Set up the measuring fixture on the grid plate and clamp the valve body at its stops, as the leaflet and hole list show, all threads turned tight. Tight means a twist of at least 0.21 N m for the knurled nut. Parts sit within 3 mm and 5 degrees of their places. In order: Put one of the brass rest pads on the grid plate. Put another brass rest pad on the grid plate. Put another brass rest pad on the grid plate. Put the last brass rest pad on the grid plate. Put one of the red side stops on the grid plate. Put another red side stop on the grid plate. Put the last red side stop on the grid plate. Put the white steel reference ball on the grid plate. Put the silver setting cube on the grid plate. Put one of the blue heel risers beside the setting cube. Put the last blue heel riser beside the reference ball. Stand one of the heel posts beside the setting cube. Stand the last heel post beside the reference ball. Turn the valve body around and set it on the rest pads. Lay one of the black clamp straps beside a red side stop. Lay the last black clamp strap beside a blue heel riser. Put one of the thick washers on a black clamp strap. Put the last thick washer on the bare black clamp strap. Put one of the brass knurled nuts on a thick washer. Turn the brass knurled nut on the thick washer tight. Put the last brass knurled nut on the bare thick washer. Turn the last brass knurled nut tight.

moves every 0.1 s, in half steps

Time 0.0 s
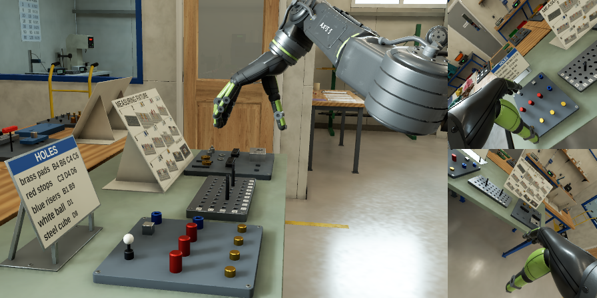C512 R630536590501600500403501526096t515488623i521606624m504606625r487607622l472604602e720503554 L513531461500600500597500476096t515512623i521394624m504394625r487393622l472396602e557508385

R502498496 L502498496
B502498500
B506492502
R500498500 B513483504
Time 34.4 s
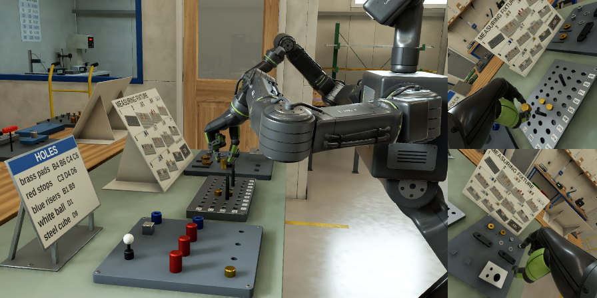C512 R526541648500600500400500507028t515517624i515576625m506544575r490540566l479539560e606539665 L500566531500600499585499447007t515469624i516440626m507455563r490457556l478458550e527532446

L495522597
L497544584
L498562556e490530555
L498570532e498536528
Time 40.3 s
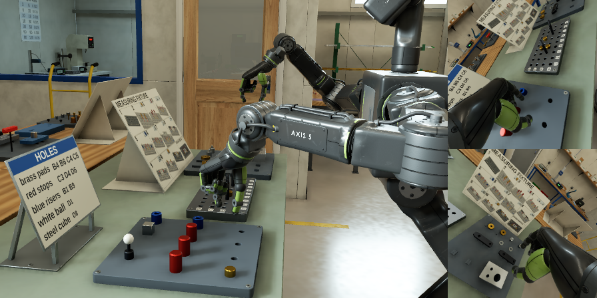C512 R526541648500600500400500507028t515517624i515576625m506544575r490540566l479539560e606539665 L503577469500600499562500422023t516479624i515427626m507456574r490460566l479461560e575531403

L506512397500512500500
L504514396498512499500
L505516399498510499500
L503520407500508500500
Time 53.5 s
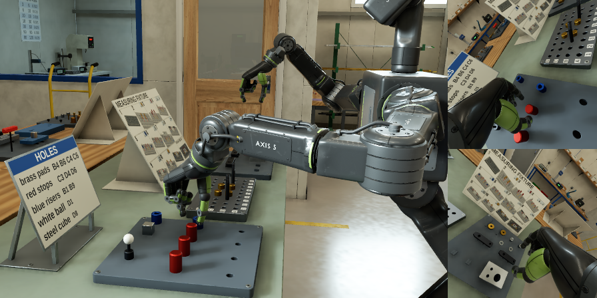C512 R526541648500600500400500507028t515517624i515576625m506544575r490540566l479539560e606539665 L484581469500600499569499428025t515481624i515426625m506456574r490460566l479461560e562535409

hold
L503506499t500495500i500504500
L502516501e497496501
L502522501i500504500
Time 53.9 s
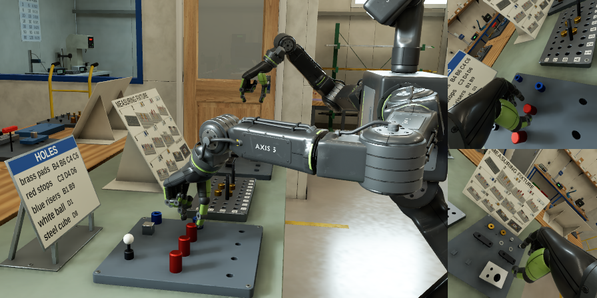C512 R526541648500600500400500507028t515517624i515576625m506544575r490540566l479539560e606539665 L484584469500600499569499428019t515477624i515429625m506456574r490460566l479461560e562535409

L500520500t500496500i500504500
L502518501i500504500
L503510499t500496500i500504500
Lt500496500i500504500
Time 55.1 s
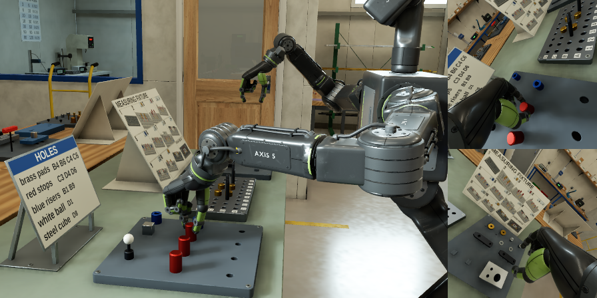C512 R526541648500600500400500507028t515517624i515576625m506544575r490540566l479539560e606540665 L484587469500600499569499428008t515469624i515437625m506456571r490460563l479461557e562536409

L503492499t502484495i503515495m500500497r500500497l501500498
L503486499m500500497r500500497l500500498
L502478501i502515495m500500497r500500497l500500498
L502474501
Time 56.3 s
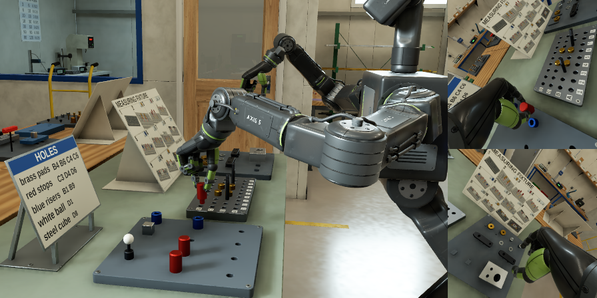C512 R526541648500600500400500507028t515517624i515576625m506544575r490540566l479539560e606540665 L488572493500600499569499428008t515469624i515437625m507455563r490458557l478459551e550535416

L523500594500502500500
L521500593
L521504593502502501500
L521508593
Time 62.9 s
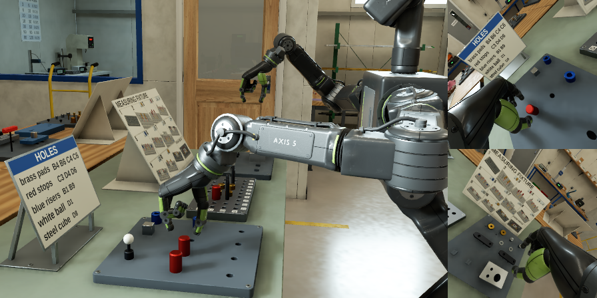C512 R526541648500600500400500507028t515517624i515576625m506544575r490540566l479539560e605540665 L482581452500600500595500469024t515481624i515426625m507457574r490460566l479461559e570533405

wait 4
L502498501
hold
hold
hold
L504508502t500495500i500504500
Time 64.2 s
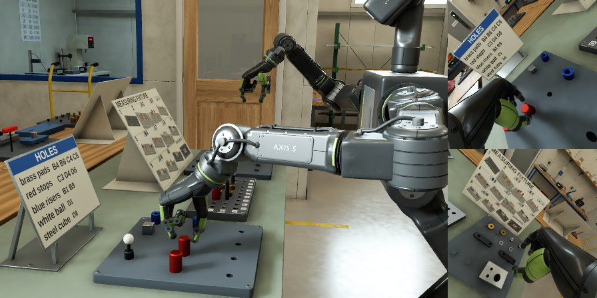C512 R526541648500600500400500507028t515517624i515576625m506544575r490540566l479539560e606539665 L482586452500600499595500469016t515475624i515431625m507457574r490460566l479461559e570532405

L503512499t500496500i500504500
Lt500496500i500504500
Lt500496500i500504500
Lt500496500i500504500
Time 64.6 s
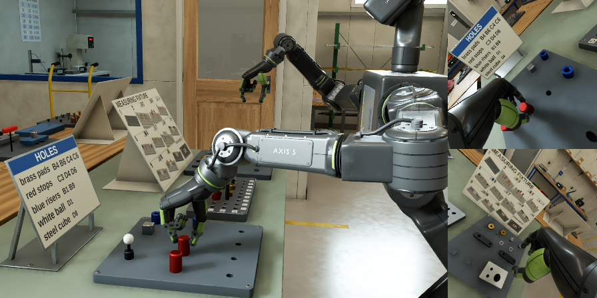C512 R526541648500600500400500507028t515517624i515576625m506544575r490540566l479539560e606539665 L482587452500600499595500469010t515471624i515435625m507457574r490460566l479461559e569533405

Lt500501500i500502500
Lt501495498i501506498r500500499
Lt501488496i502512496m500500497r500500497l500500498
Lt501482495i502516495l501500497
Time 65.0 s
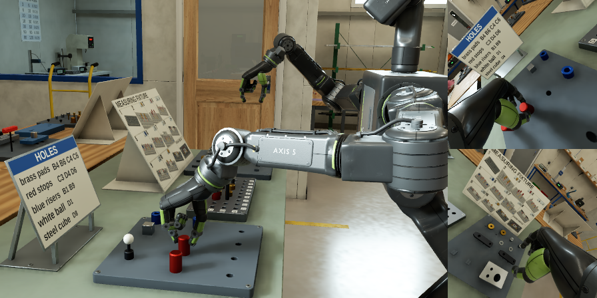C512 R526541648500600500400500507028t515517624i515576625m506544575r490540566l479539560e606539665 L482587452500600499595500469008t515470624i516437625m507457572r490460564l479461558e569533405

Lt501483495i502515495m500500497r500500497
Lm500500497r500500497l501499497
L503492499m500500497r500500497
L503486499m500500497r500500497l500500498
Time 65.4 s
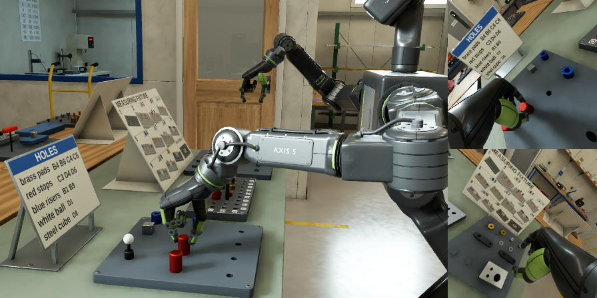C512 R526541648500600500400500507028t515517624i515576625m506544575r490540566l479539560e606539665 L482587452500600499595500469008t515469624i515437625m507457569r490460561l479460555e570533405

L503478499m500500497r500500497l500500498
L502474501
L502464510m500500497r500499498l500499498
L504458526498500499500
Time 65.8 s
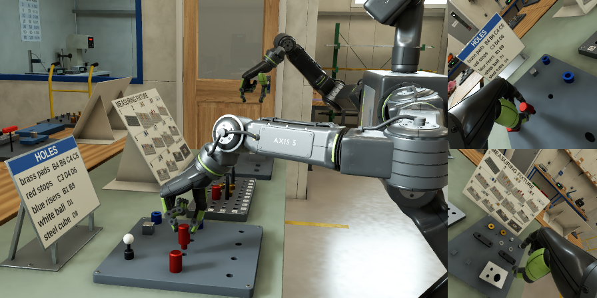C512 R526541647500600500400500507028t515517624i515576625m506544575r490540566l479539560e606539665 L482580454500600499595500469008t515469624i515437625m507457565r490459558l479459552e569532405

L507458552
L511466578500498500500m500499498r499499499l500499499
L511472595
L511478602
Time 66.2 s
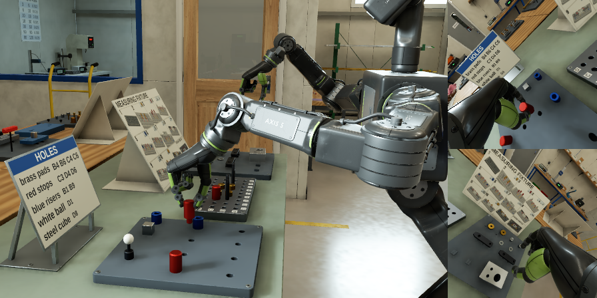C512 R526541648500600500400500507028t515517624i515576625m506544575r490540566l479539560e606539665 L483574471500600499595500470008t515469624i515437625m507456563r490458557l478458551e561533409

L512484603r500499499e438502540
L514486603500498500500e435496545
L513488605
L512488603
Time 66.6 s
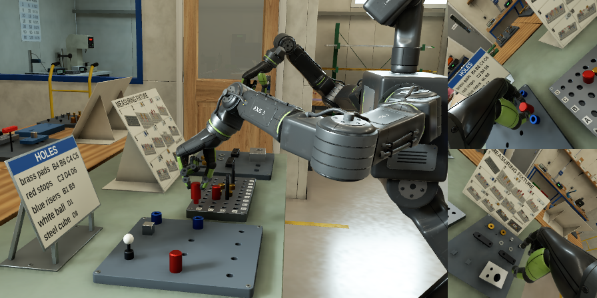C512 R526541648500600500400500507028t515517624i515576625m506544575r490540566l479539560e606540665 L485571494500600499596500471008t515469624i515437625m507456563r490458556l478458551e547533419

L512486603
L512488603
L512490603500498500500
L512492604e443494590
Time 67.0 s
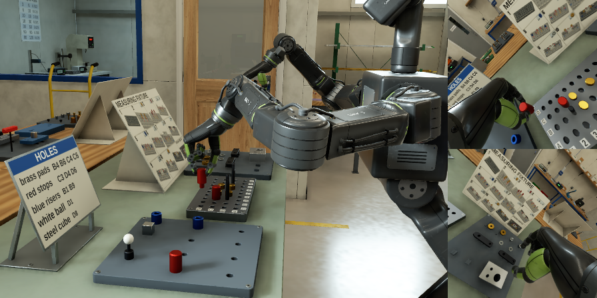C512 R526541648500600500400500507028t515517624i515576625m506544575r490540566l479539560e606540665 L487569517500600499596500472008t515469624i515437625m507456563r490458556l478458551e533534435

L511500602e451492592
L511512600
L511528582502498501500
L511542562
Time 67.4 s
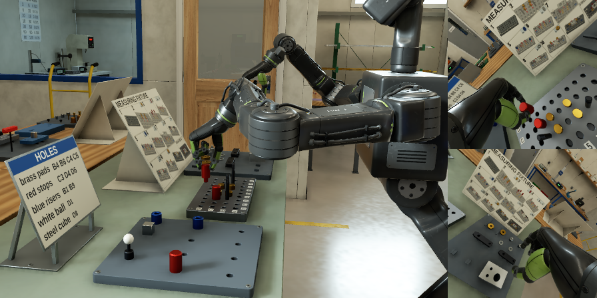C512 R526541648500600500400500507028t515517624i515576625m506544575r490540566l479539560e606539665 L489574537500600499596500473008t515469624i515437625m507456563r490458556l478458551e524534453

L507546536
L504540515
L503524503
L503508499
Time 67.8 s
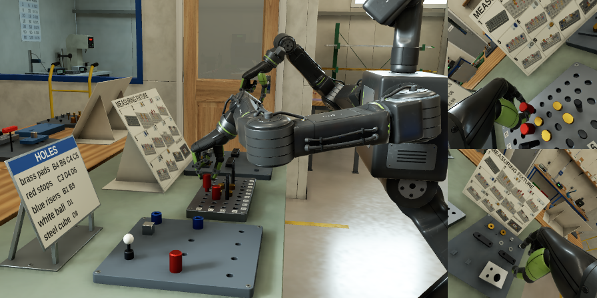C512 R526541648500600500400500507028t515517624i515576625m506544575r490540566l479539560e606539665 L489581541500600499596500473008t515469624i515437625m507456563r490458556l478458551e523539458

hold
hold
L501498498
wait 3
L502498496
hold
hold
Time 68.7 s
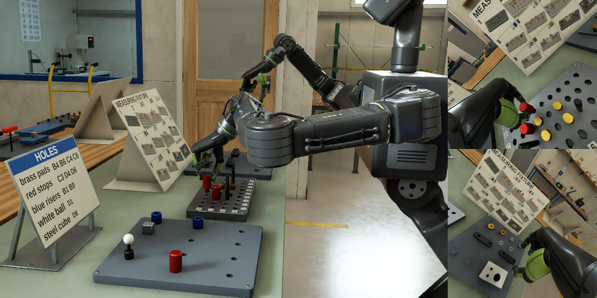C512 R526541648500600500400500507028t515517624i515576625m506544575r490540566l479539560e606539665 L489582541500600499596500473008t515469624i515437625m507456563r490458556l478458551e523539458

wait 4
L502500496
L501504498
L503506499
L503506499
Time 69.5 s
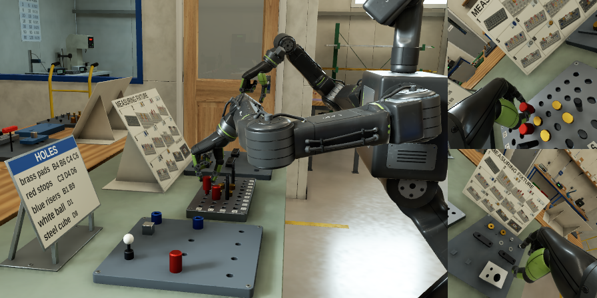C512 R526541648500600500400500507028t515517624i515576625m506544575r490540566l479539560e606539665 L489583541500600499596500473008t515469624i515437625m507456563r490458556l478458551e523540458

L503508499
L501508498
L502508496
L502508496
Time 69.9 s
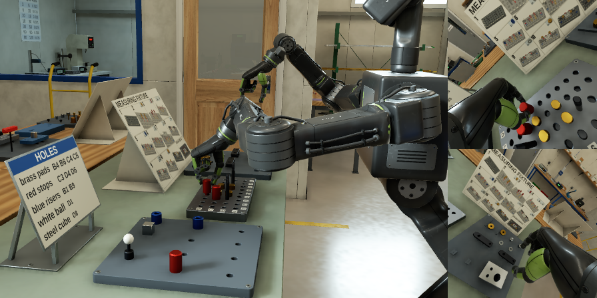C512 R526541648500600500400500507028t515517624i515576625m506544575r490540566l479539560e606539665 L489585541500600499596500473008t515469624i515437625m507456563r490458556l478458551e524541458

L502508496
L501508498
L501506498e499496502
hold
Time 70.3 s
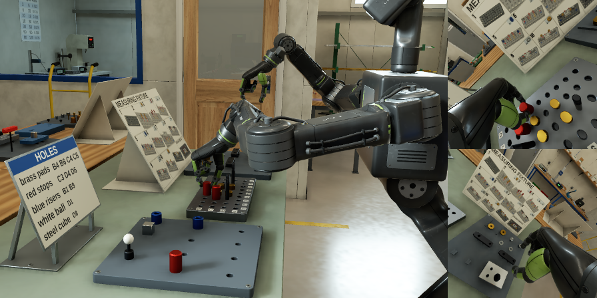C512 R526541648500600500400500507028t515517624i515576625m506544575r490540566l479539560e606539665 L489586541500600499596500473008t515469624i515437625m507456563r490458556l478458551e524541458

hold
hold
L502500496t501492498i501508498
L502498496t500499500i500500501
L501494498t500502500i500498500
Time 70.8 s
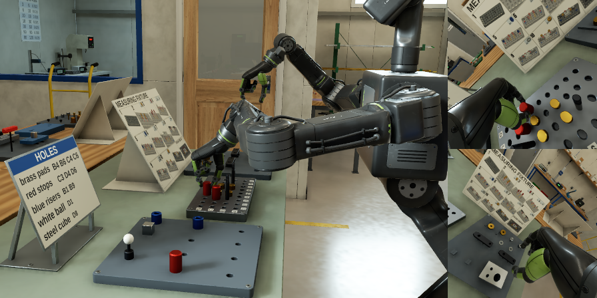C512 R526541648500600500400500507028t515517624i515576625m506544575r490540566l479539560e606539665 L489586541500600499596500473009t515470624i515436625m507456563r490458556l478458551e524541457

L501490498t500504500i500496500
L503480499t500510500i500491499m500500502r500501502l500501501
L503470495t500509500i500491500m500501506r500503503l500502504
L501464474500502500500i500494500m500502507r500501506l500501503
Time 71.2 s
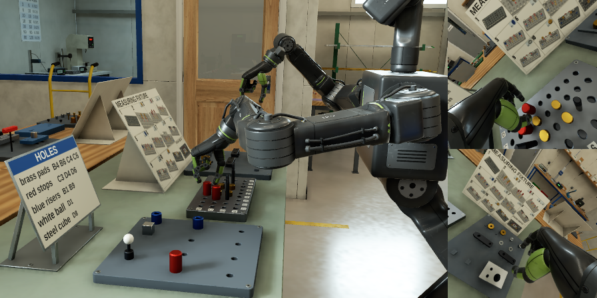C512 R526541648500600500400500507028t515517624i515576625m506544575r490540566l479539560e606539665 L489583541500600499596500473022t515479624i515428625m507456565r490459558l478460553e523539457

L497466450500504500500m499501507r500501504l501501505
L494476422500508500500m499500505r500500503l501501504
L491484405500510500500m500499504r500500502l501501504
L491492399501508498500m500499502r500500502l500500502
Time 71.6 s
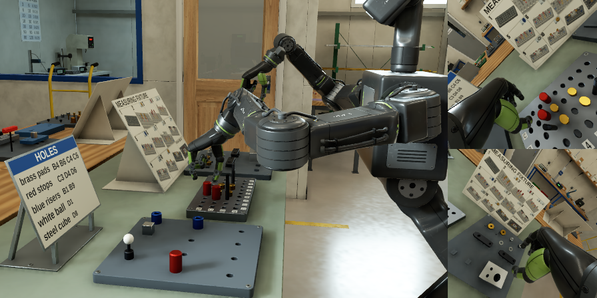C512 R526541648500600500400500507028t515517624i515576625m506544575r490540566l479539560e606539665 L488578526500600499595500468025t515481624i515426625m506457573r490460563l479461558e529537443

L491494399501508498500r500500502e549488412
L490496401500510500500r500500502l500500501
L490496401500510500500r500500502
L491496399500510500500
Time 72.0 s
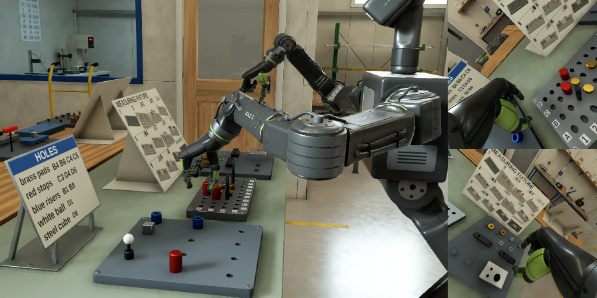C512 R526541648500600500400500507028t515517624i515576625m506544575r490540566l479539560e606540665 L486577504500600499592500462025t515481624i515426625m506456574r490460565l479461559e541535425

L491498399500508500500
L491498399500508500500
L491496399500510500500
L490496401500510500500e556484460
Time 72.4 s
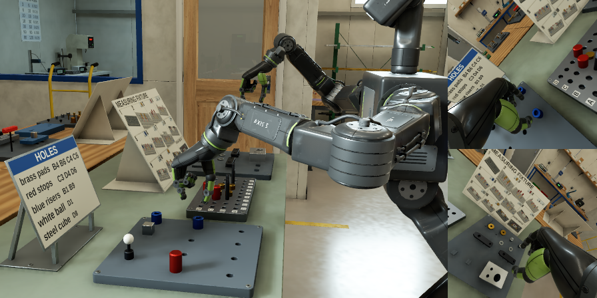C512 R526541648500600500400500507028t515517624i515576625m506544575r490540566l479539560e606540665 L484577483500600499589500455025t515481624i515426625m506456574r490460566l479461560e554534413

L489496400500508500500
L489496400500508500500
L491498399500510500500
L491498399500510500500
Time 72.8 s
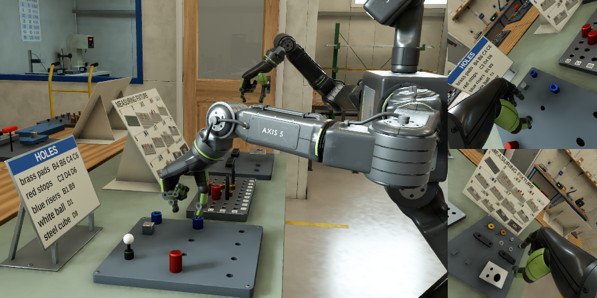C512 R526541648500600500400500507028t515517624i515576625m506544575r490540566l479539560e606540665 L482577461500600499586500449025t515481624i515426625m506456574r490460566l479461560e565532407

L492500402500508500500
L492504408500508500500
L492510417
L493516438
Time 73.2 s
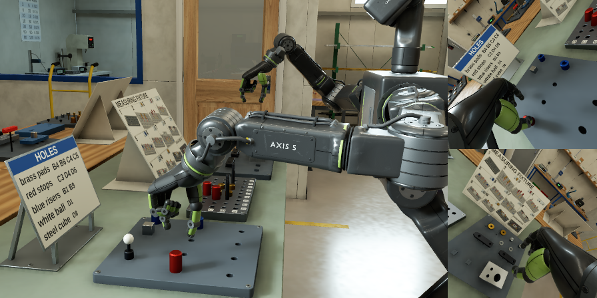C512 R526541647500600500400500507028t515517624i515576625m506544575r490540566l479539560e606540665 L480578441500600500583500445025t515481624i515426625m506456574r490460566l479461560e570532404

L499518460497502501500
L501512478
L502504492
L502500501
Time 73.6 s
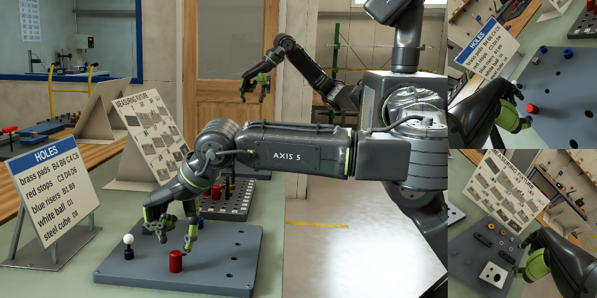C512 R526541647500600500400500507028t515517624i515576625m506544575r490540566l479539560e606540665 L480581435500600499583499444025t515481624i515426625m506456574r490460566l479461560e571532404

hold
hold
hold
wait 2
L503498503
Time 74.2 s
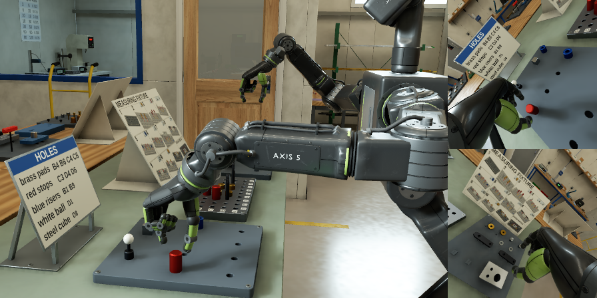C512 R526541647500600500400500507028t515517624i515576625m506544575r490540566l479539560e606540665 L480581436500600499583499444025t515481624i515426625m506456574r490460566l479461560e571532404

hold
hold
hold
L502506501502500501500t500495500i500504500
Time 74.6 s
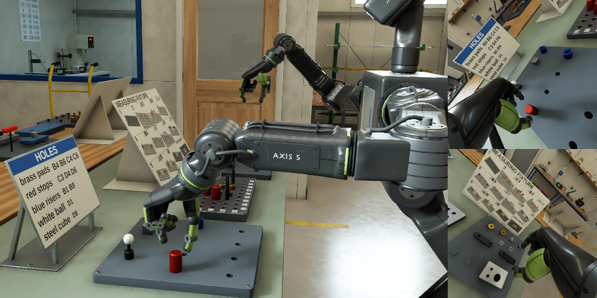C512 R526541648500600500400500507028t515517624i515576625m506544575r490540566l479539560e606540665 L480581436500600499583499444025t515481624i515426625m506456574r490460566l479461560e571532404

L502516501
L504522500i500504500
L502522501t500497500i500504500
L502516501t500497500i500504500
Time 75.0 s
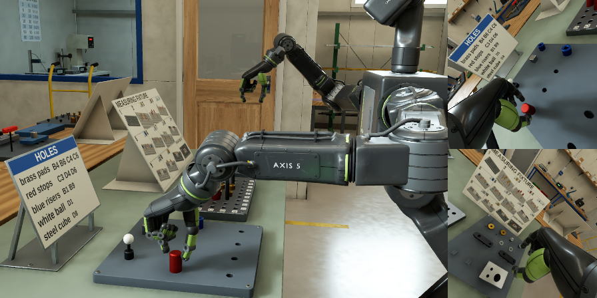C512 R526541647500600500400500507028t515517624i515576625m506544575r490540566l479539560e606540665 L480586436500600500583500444018t515476624i515430625m506456574r490460566l479461560e571533404

L502510501t500497500i500504500
Lt500497500i500504500
Lt500496500i500504500
Lt500496500i500505500
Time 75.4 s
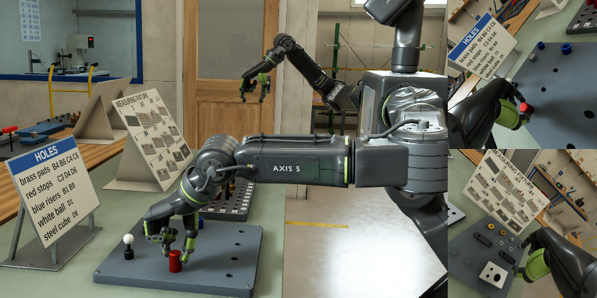C512 R526541648500600500400500507028t515517624i515576625m506544575r490540566l479539560e606540665 L480587436500600500583500444011t515472624i516435625m506456574r490460566l479461560e571533404

Lt500496500i500505500
Lt500498499i500502499
Lt501491497i501508497m500500499r500499498l500500498
L503498499t501485495i502514495m500500497r500500497l501500497
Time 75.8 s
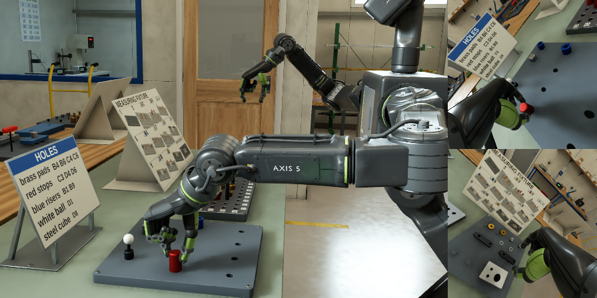C512 R526541648500600500400500507028t515517624i515576625m506544575r490540566l479539560e606540665 L480587436500600500583500444009t515471624i516437625m506456573r490460565l478461559e571533404

Lt501483495i502516495r500500497
Lm500500497r500500497l501499497
L502492501m500500497r500500497
L502484501m500500497r500500497l500500498
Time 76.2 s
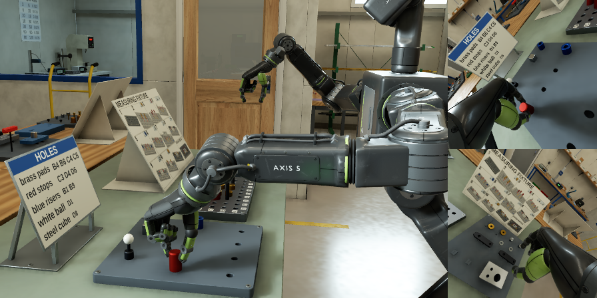C512 R526541647500600500400500507028t515517624i515576625m506544575r490540566l479539560e606540665 L480587436500600500583500444008t515470624i515438625m506456569r490460561l479460555e571533404

L502478501m500500497r500500497l500500498
L504474502
L504464511m500500497r500499497l500499498
L504456524
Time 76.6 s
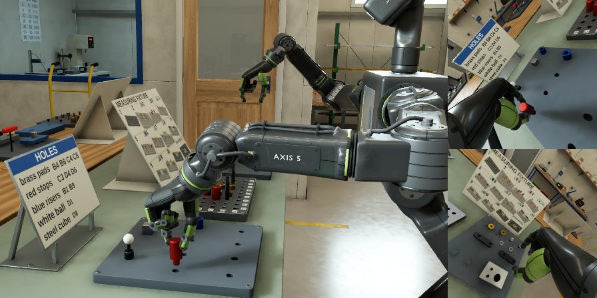C512 R526541647500600500400500507028t515517624i515576625m506544575r490540566l479539560e606540665 L480582437500600500583500444008t515470624i515438625m506456567r490460558l479460553e571532404

L507460552m500500497l500499498
L510466579
L514474594m500499498r499499499l500499499e473494510
L514482599e470492513
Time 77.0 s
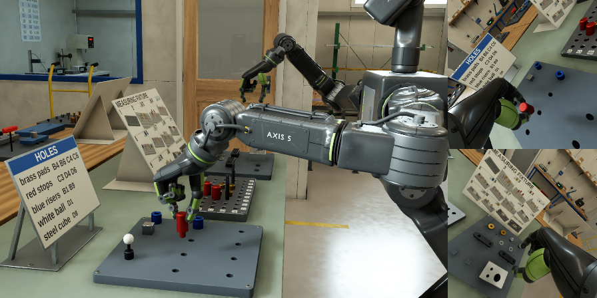C512 R526541648500600500400500507028t515517624i515576625m506544575r490540566l479539560e606540665 L482574455500600499583500444009t515470624i515438625m506455563r490459556l478459551e568532405

L512486603500502500500e463500518
L514490603r500498499e457504522
L515490602
L515490602
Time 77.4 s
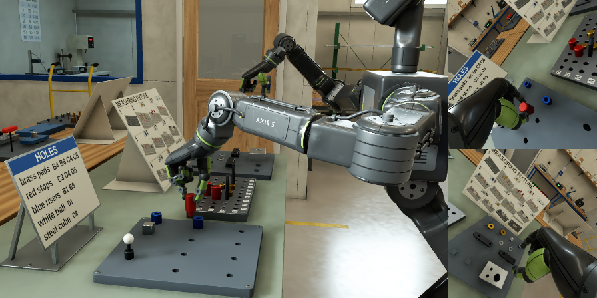C512 R526541648500600500400500507028t515517624i515576625m506544575r490540566l479539560e606540665 L484572477500600499582500443009t515470624i515438625m506455563r490457556l478458551e559532410

L513490601
L513490601502502501500
L513488601
L513490601
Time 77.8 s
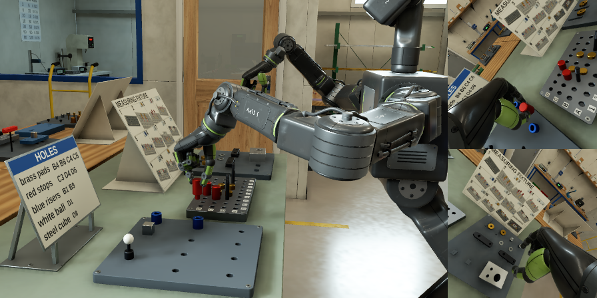C512 R526541648500600500400500507028t515517624i515576625m506544575r490540566l479539560e606539665 L486571499500600500582500443009t515470624i515438625m506455563r490457556l478458551e547533419

L514490599e441494561
L514490599e443494566
L513490601500502500500e443494575
L513492601e447496581
